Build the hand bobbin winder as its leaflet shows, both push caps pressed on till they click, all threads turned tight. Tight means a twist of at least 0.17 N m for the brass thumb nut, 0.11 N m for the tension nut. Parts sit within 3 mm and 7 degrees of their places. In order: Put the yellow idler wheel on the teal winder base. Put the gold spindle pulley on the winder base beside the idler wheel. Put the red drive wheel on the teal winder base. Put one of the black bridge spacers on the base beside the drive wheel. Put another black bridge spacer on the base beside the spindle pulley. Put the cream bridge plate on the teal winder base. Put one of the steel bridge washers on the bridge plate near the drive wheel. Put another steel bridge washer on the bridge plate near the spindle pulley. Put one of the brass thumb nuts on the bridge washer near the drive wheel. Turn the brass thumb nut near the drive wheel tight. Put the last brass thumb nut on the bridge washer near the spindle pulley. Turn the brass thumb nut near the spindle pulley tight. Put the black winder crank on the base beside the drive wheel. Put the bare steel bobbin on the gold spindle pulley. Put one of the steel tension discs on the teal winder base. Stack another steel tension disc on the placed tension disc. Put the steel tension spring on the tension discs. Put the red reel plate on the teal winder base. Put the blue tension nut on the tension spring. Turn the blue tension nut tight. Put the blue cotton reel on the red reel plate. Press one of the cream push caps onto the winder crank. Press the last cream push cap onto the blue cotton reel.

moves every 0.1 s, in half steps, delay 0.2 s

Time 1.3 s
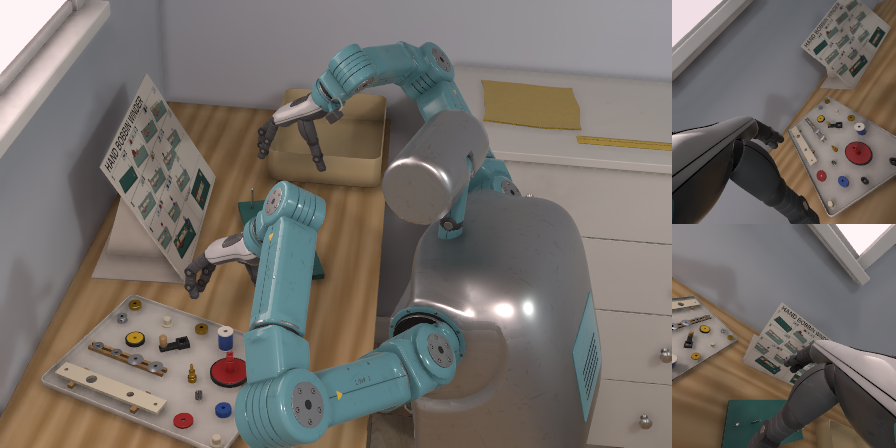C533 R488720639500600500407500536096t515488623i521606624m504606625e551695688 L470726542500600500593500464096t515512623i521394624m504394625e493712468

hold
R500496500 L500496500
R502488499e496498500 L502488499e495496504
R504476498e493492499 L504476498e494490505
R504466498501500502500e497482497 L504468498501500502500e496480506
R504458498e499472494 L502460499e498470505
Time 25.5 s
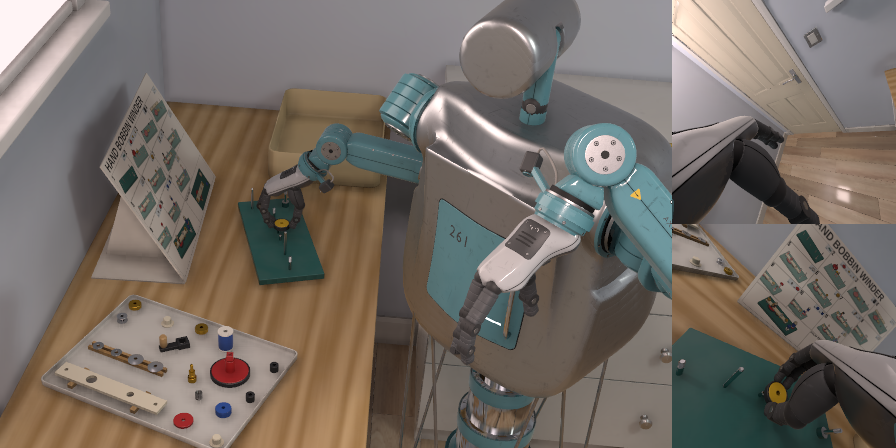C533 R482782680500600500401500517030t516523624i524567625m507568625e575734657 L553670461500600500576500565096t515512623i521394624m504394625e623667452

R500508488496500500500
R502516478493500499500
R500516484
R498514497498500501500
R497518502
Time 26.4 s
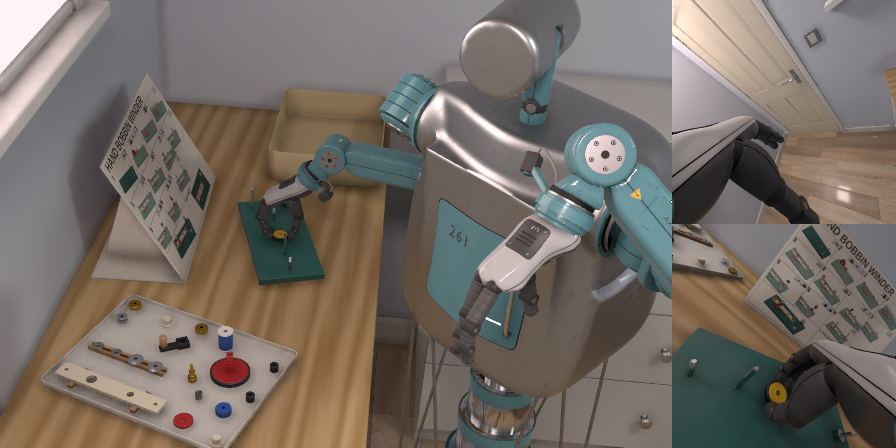C533 R482787677500600497401500517030t516523624i524567625m507568625e574736655 L553670461500600500576500565096t515512623i521394624m504394625e623667452

hold
Rt501507499i499496499m500498500
Rt499500500i500499500m500499500
Rt500499500i500501500m500501500
Rt500498500i500502500m500502500
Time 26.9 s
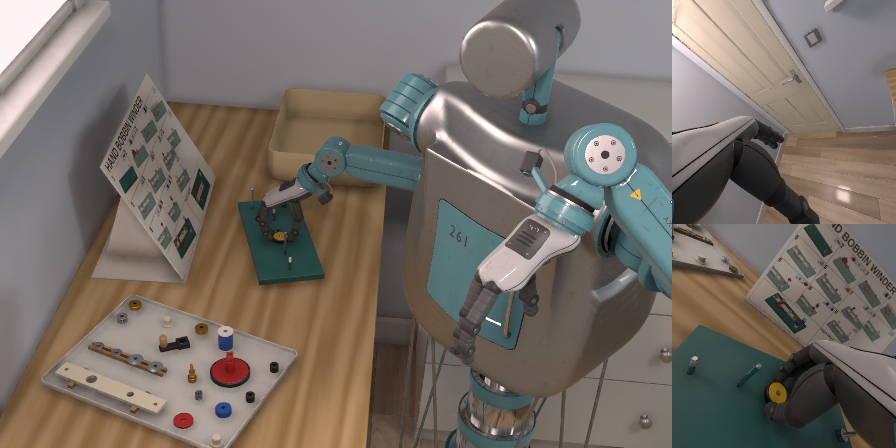C533 R482788677500600497401500517030t516523624i524567625m507568625e574736655 L553670461500600500576500565096t515512623i521394624m504394625e623667452

Rt501498500i500502500m500503500
Rt500498500i500503500m500503500
Rt500496500i500506500m500505500
Rt500498500
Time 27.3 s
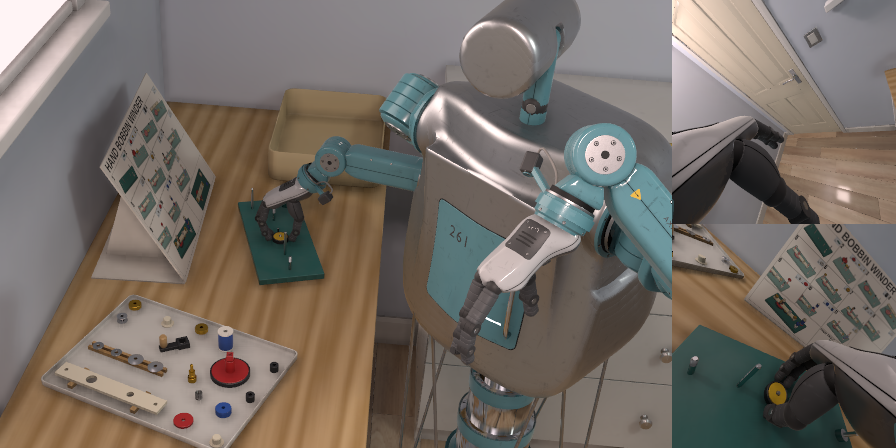C533 R482788677500600497401500517035t516520624i524570626m507571625e574736655 L553670461500600500576500565096t515512623i521394624m504394625e623667452

hold
hold
R500486500
R499462498
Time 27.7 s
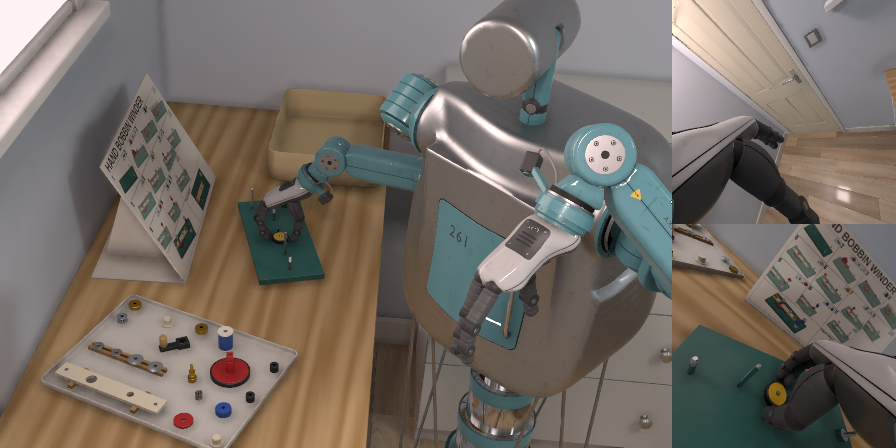C533 R482788677500600497401500517042t515518624i524575626m507575625e574736655 L553670461500600500576500565096t515512623i521394624m504394625e623667452

R496438489500498500500
R492424473
R482428448500492500500t500503500i499498500m500499500e488498511
R474452421500484500500t500507499i499496499m500497499
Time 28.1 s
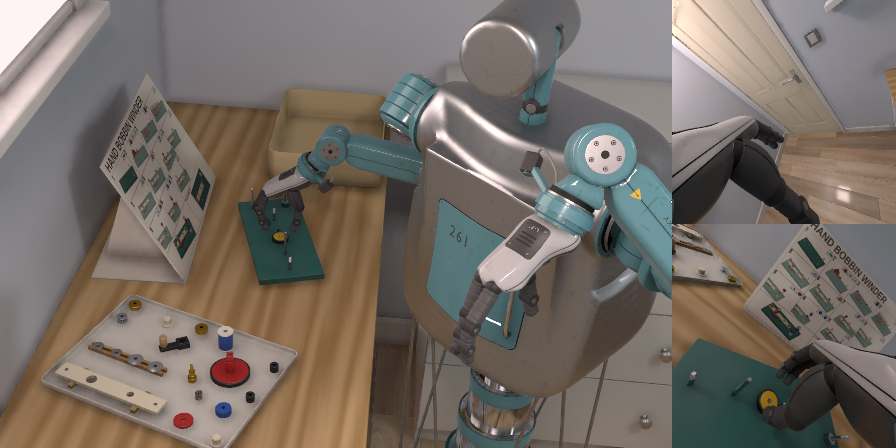C533 R481776674500600497401500516042t515518624i524575626m507575625e575734658 L553670461500600500576500565096t515512623i521394624m504394625e623667452

R469476403500478500500t500502500i500499500m499500500
R467490397502478499500t500505500i500498500m500498500
R465496396500480500500t500500501e458508519
R465500396500480500500t500501500i500499500m500499500e451490543
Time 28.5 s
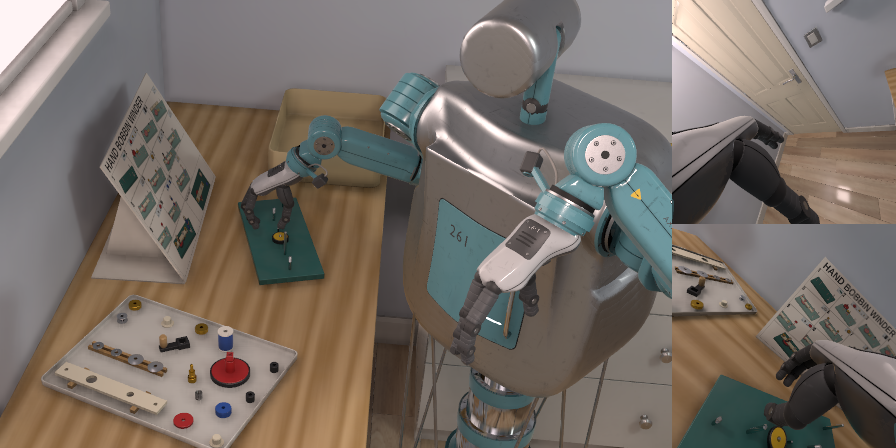C533 R475769655500600498400500503037t515522624i524573625m506574625e569737658 L553670461500600500576500565096t515512623i521394624m504394625e623667452

R467502397500480500500t500505499i500496499m500497499e440492540
R468500394500480500500t500502500i500496500m500496500e433512512
R468500394500480500500t499503500i500496500e427528488
R466498395500480500500i500497501m500497501
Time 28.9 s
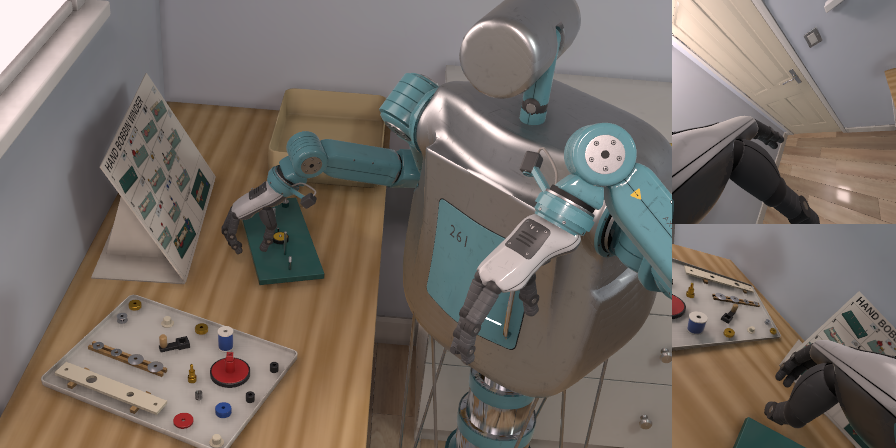C533 R468770636501600499400501490031t516525624i524570625m506572625e560736664 L553670461500600500576500565096t515512623i521394624m504394625e623667452

R466500395500480500500t500503500i500497500m500496500
R466500395498480501500i500498500m500499500
R466506395498480501500t500501500i500497500m500498500
R466510395500480500500t500501500i500498500m500499500
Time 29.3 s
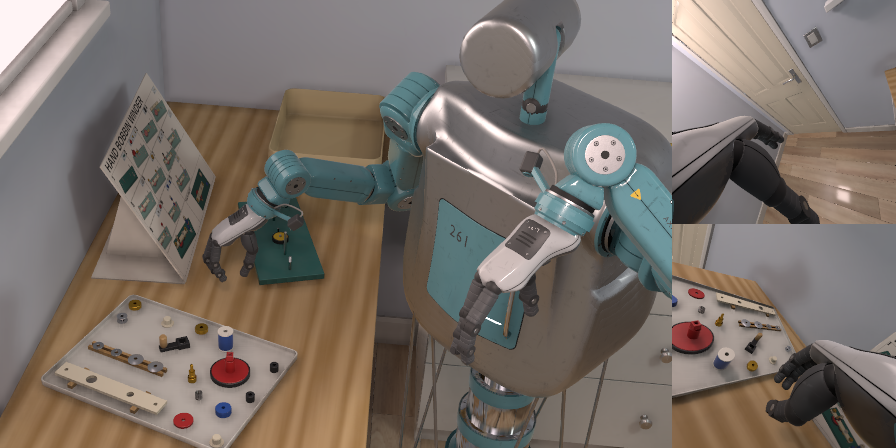C533 R461770611501600499403501474024t515528624i524566625m507567625e540744658 L553670461500600500576500565096t515512623i521394624m504394625e623667452

R467514397500480500500t500505499i500496499m500497499
R468520399498480501500t500501500i500499500m500499500
R468522401499480503500t500504499i500498499m500498499
R469522403501482502500t500499501i500501501m500499501
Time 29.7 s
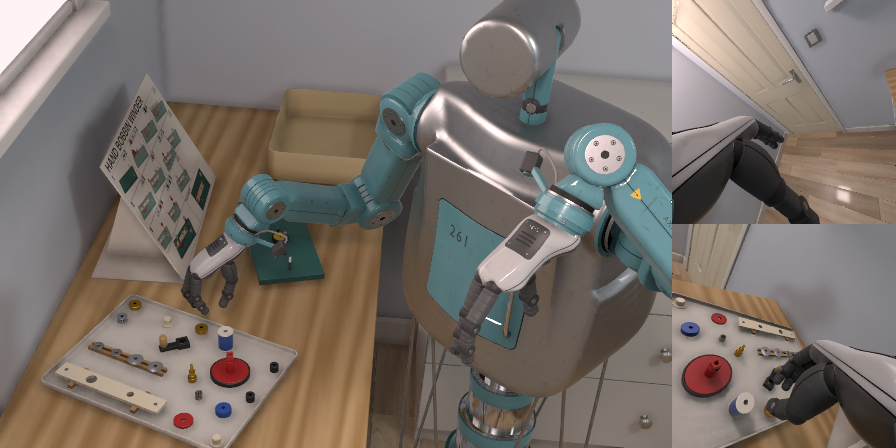C533 R454772592501600500407501462019t515530624i524563625m507565625e528747650 L553670461500600500576500565096t515512623i521394624m504394625e623667452

R475524418500484500500t500502500i500499500m500499500
R483526441498488501500t500506499i500497500m500498500
R490520466t500499500i500501500m500499500
R497510486498498501500i500501500m500500501
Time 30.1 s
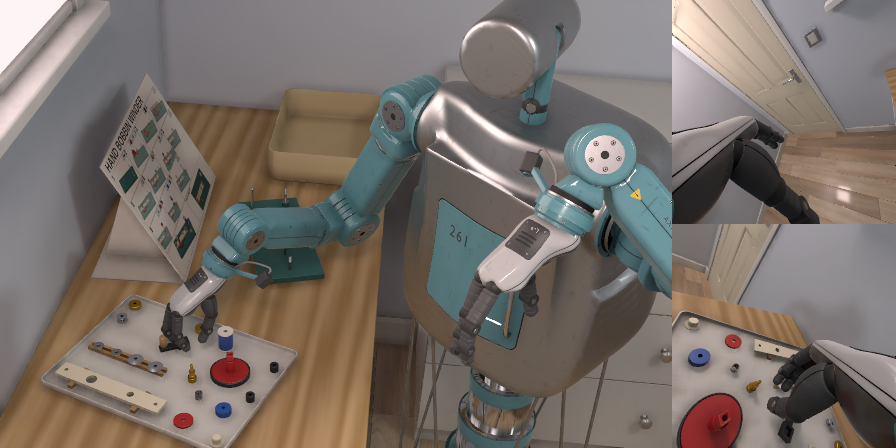C533 R448777574500600501413501451017t515531624i524563625m506564625e517749638 L553670461500600500576500565096t515512623i521394624m504394625e623667452

hold
Ri500501500m500501500
hold
R500502500
R503512494
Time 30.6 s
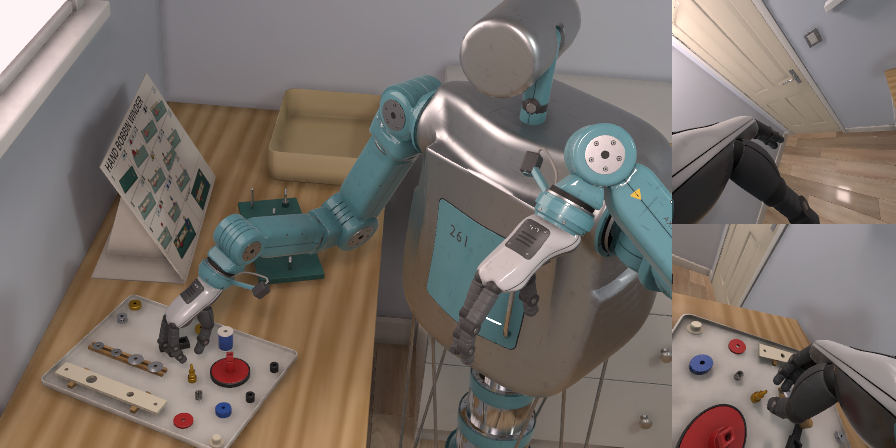C533 R448779571500600500414500449019t515530624i524564625m507564625e516749635 L553670461500600500576500565096t515512623i521394624m504394625e623667452

R509524488
R508532489
R503534494
R501532497
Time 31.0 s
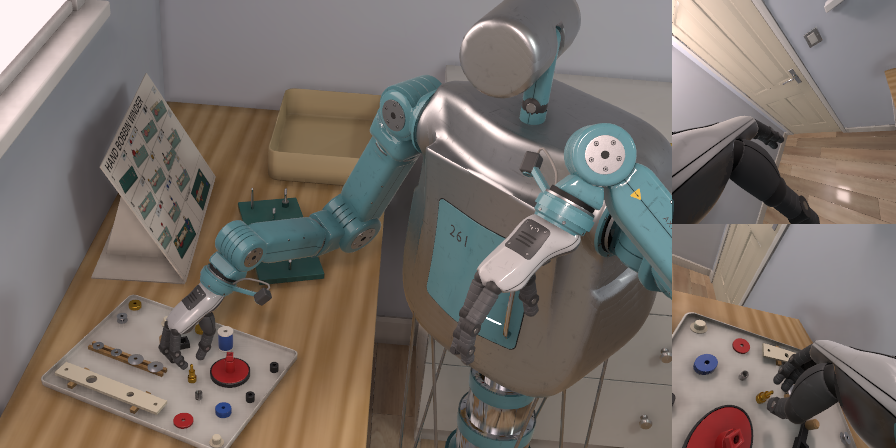C533 R449782569500600500414500449019t515530624i524564625m507564625e517750634 L553670461500600500576500565096t515512623i521394624m504394625e623667452

R500528500
R500516500
hold
hold
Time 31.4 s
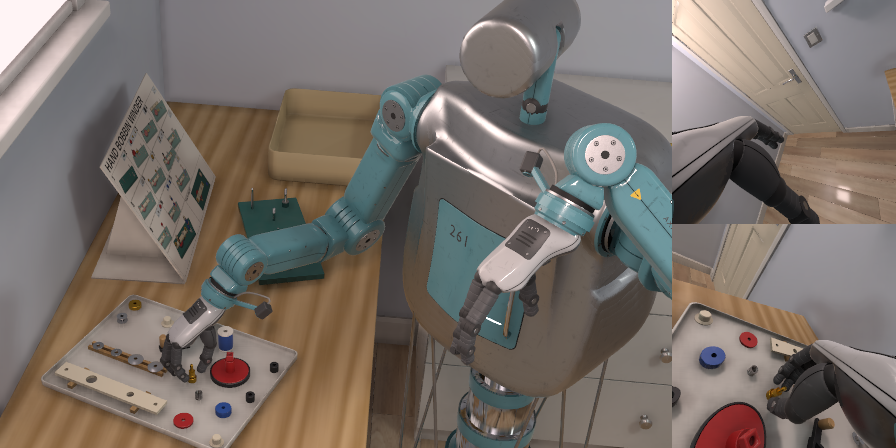C533 R449789569500600500414500449019t515530624i524564625m507564625e519751634 L553670461500600500576500565096t515512623i521394624m504394625e623667452

R500500500t500502500i500497500m500497500
Rt500504500i500495500m500495500
Rt500504500i500495500
Rt500504500i500495500m500495500
Rt500504500i500495500m500495500
Rt500504500i500495500m500495500
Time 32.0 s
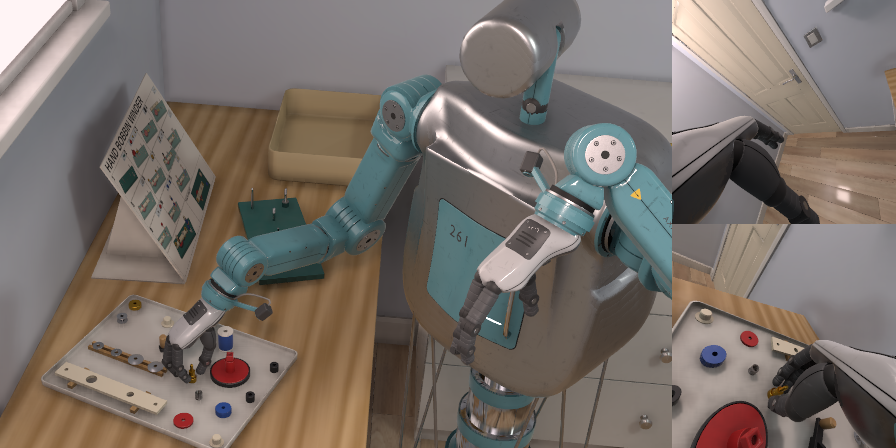C533 R449789569500600500414500449011t515534624i524559625m507560625e519751634 L553670461500600500576500565096t515512623i521394624m504394625e623667452

Rt500504500i500494500m500495500
Rt500501499i500499499m500499499
Rt500505498i499498499m500497498
Rt501510497i499497498m499496497
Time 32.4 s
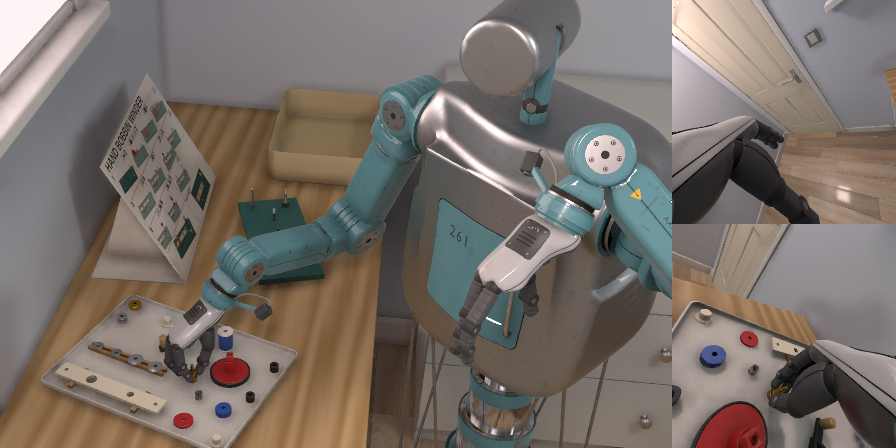C533 R449789569500600500414500449005t515536625i524555626m507556626e519751634 L553670461500600500576500565096t515512623i521394624m504394625e623667452

Rt501511496i499496498m499495497
Rt501510497i499495498m499494497
hold
hold
